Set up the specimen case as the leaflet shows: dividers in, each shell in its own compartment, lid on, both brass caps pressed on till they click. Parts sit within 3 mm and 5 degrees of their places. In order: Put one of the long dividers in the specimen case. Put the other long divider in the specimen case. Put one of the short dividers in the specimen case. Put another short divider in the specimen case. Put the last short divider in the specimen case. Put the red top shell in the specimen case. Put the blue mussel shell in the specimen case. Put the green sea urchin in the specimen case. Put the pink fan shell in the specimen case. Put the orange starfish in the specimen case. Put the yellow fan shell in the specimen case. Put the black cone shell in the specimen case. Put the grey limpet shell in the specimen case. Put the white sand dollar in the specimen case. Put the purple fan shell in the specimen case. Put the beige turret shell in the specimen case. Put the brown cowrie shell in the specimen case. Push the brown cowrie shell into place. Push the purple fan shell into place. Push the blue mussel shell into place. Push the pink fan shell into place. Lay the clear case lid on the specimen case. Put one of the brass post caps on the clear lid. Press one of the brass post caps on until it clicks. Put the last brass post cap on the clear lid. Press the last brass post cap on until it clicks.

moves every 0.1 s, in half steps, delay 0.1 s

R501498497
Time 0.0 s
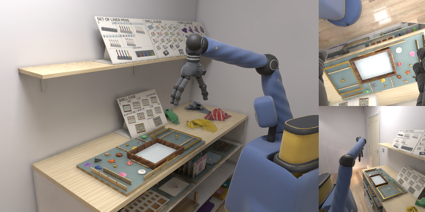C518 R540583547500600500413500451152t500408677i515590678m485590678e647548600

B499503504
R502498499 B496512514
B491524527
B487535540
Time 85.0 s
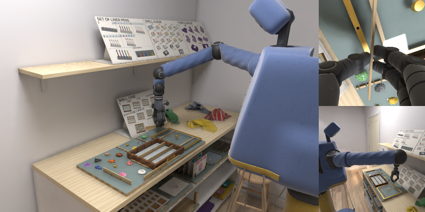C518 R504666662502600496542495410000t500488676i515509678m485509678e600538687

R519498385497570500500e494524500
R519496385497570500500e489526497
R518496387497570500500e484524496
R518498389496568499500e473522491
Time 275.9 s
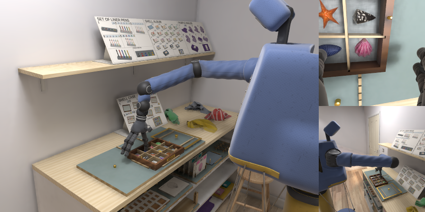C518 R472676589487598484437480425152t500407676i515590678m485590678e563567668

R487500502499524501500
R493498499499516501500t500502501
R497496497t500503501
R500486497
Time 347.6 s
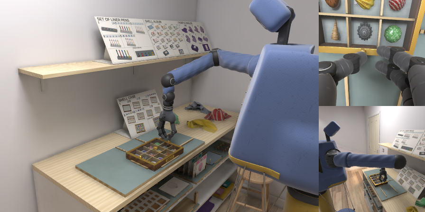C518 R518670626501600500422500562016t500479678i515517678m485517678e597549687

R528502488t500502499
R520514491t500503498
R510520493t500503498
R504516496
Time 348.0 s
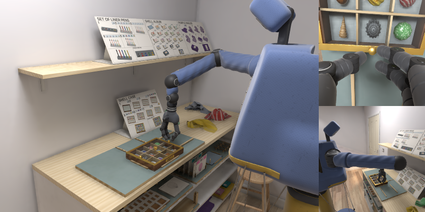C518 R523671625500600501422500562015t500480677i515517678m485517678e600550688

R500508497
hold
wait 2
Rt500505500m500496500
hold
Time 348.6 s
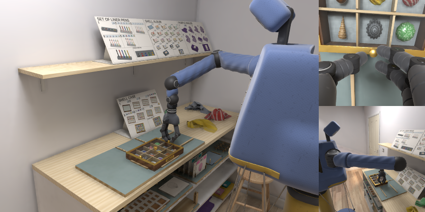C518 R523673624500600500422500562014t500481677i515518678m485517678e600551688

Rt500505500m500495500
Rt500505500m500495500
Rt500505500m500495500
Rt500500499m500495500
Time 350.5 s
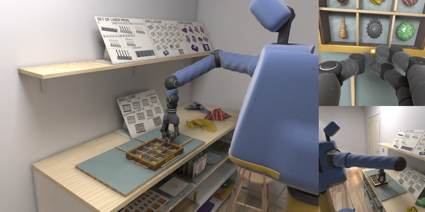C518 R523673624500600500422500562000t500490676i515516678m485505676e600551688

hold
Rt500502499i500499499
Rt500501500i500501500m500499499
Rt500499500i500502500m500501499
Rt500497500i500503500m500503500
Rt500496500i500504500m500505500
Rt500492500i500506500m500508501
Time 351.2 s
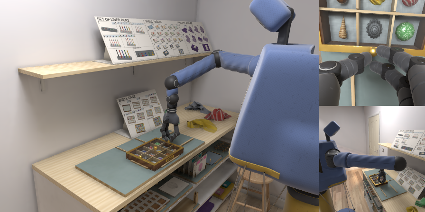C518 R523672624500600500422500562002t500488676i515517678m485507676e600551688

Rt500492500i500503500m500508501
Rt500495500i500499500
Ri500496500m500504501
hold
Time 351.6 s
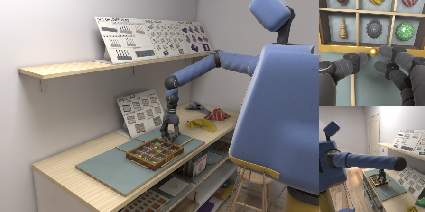C518 R523673624500600500422500562015t500481677i515520678m485515677e600551688

hold
hold
R500484497t500492500i500509500m500510500
R501466499t500483500i500517500m500518500e507472501
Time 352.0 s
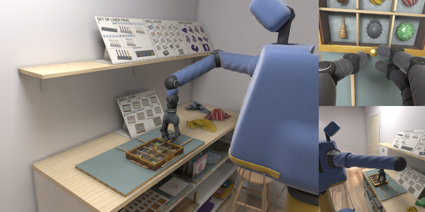C518 R523672624500600500422500562014t500480677i515517678m485517678e600551688

R507446501t500479500i500522500m500522500e514446503
R514432505e526444505
R531424516m500509500e551452513
R557426533e580464518
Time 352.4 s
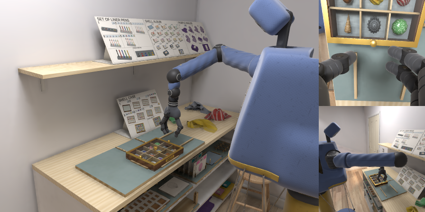C518 R525660626499600501422499562056t500460677i515538678m485538678e603542688

R570434545e599474521
R573446548e606480519
R560464536e584478511
R540474525e551470502
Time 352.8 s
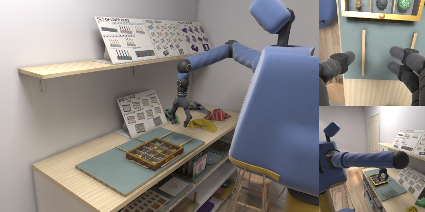C518 R540648636499600500422499562059t500458677i515540678m485540678e623535692

R519484510e525470500
hold
R501498499
hold
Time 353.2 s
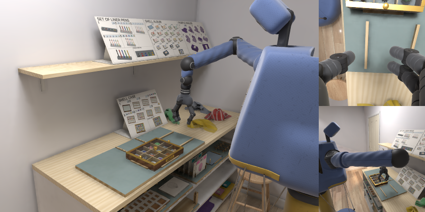C518 R543646638500600500422500562059t500458677i515540678m485540678e629529692

hold
hold
hold
hold
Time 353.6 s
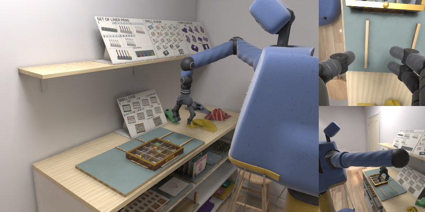C518 R543646638500600500422500562059t500458677i515540678m485540678e630529692

hold
hold
hold
hold
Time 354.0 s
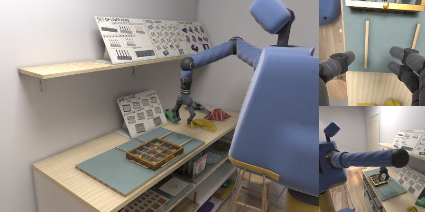C518 R543646638500600500422500562059t500458677i515540678m485540678e629529692

hold
hold
hold
hold
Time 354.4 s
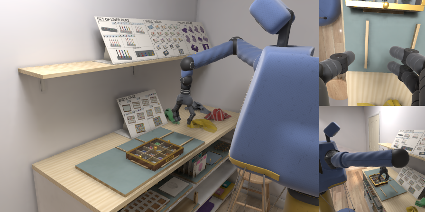C518 R543646638500600500422500562059t500458677i515540678m485540678e629529692

done
